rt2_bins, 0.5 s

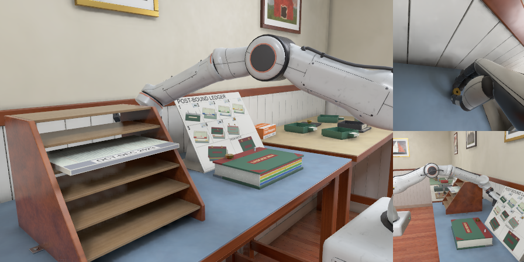R 899 94 21, 0 0 -100, 87 -49 0, 19, tips 21 45 176, 34 84 178, 9 87 178, -14 57 89, -30 57 80. Base. Camera -50 674 351, 74 -65 -18, -66 -75 -2

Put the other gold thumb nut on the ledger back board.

0 120 128 180 128 128 130 247 128 128 128 128 128 128 128 128 128 127 129 123 127 129 125 128 128 128
